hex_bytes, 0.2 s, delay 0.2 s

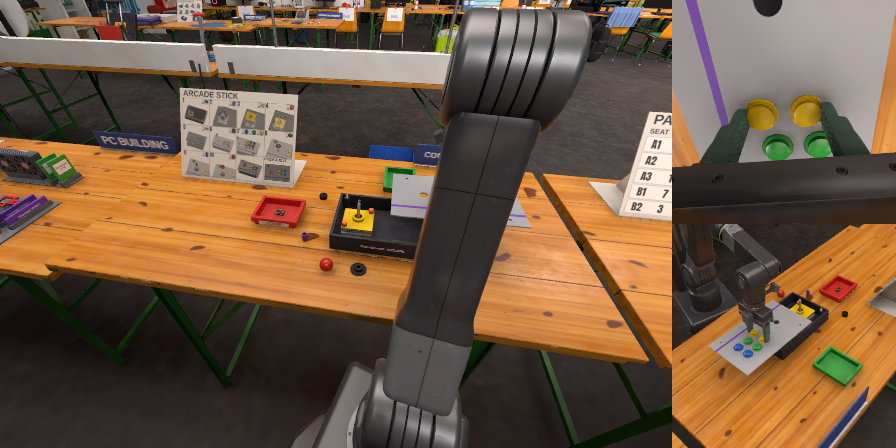R 324 426 597, 2 100 0, 18 0 98, 67. Base. Camera 569, 0 67 74, 100 0 0

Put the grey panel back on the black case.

9DF7AA7C1800800800712800800800
